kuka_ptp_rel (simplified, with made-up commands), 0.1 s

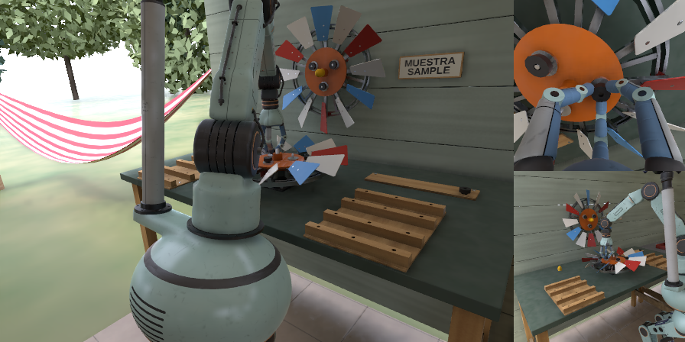R joints -31 19 101 -6 51 8, 403 244 109, 0 1 -100, 90 44 1, 21, tips 0 -18 145, 19 8 146, -14 12 145. Torso joints 200. Base. Camera -472 -474 390, 70 64 -31, 66 -75 -6

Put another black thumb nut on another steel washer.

PTP_REL {A1 0.05, A2 0.03, A3 -0.05, A4 0.00, A5 0.05, A6 13.06}
GRIP(20.7)
SET_index({index_x -1.2, index_y 1.2, index_z -0.8})
SET_middle({middle_x -1.1, middle_y -0.8, middle_z 0.8})
